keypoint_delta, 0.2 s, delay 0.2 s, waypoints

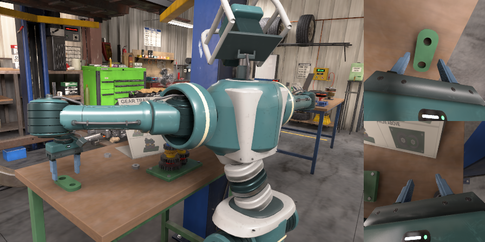R 179 346 1285, -53 81 25, 41 -1 91, 56. L -397 400 841, 0 100 0, -63 0 -78, 70. Base. Camera 1305, 1 22 98, 100 -4 0

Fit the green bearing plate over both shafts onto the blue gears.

R501500500499499499498500499 L501530500500500500501500500 B500500500
